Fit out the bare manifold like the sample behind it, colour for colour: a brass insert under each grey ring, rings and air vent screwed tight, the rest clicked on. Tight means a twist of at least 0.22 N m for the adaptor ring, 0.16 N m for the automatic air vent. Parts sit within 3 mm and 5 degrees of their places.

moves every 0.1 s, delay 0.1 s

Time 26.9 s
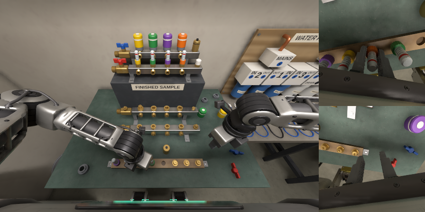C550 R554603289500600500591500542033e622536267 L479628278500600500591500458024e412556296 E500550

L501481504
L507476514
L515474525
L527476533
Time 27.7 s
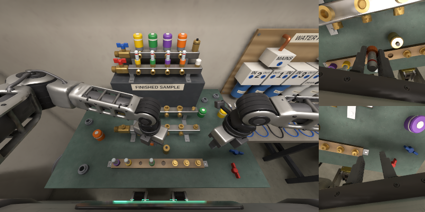C550 R554603289500600500591500542033e622536267 L495611296500600499591500458024e424546304 E500550

L547492534e545493508
L546496530e546497504
L543500524
L535503516
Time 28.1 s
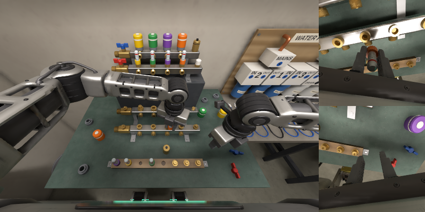C550 R554603289500600500591500542033e622536267 L515608311499600499591500458024e444544308 E500550

L525505508
L513504503
hold
hold
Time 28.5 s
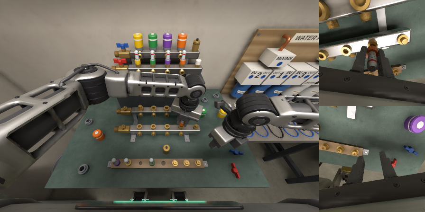C550 R554604289500600500591500542033e622536267 L526609315500600499591500458024e455545307 E500550

hold
hold
hold
L500503500
L500507499
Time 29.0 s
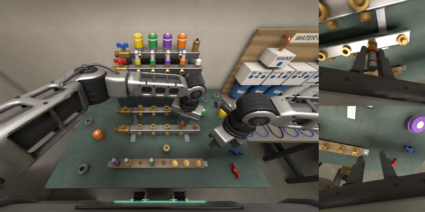C550 R554604289500600500591500542033e622536267 L526609315500600500591500458024e455545307 E500550

L500511499
L500514500
L500515500
L500514500
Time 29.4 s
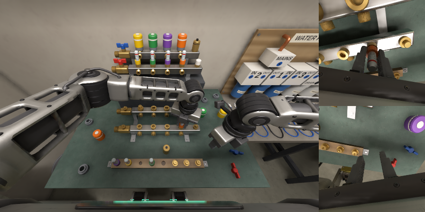C550 R554604289500600500591500542033e622536268 L526614315500600500591500458024e456547306 E500550

L499512500
hold
L499508500
L499503500
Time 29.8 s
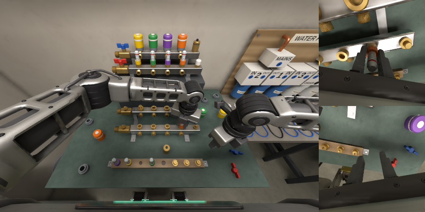C550 R554604289500600500591500542033e622536268 L527615316500600500591500458024e456548306 E500550

L499500500
L499497500
hold
L500496500
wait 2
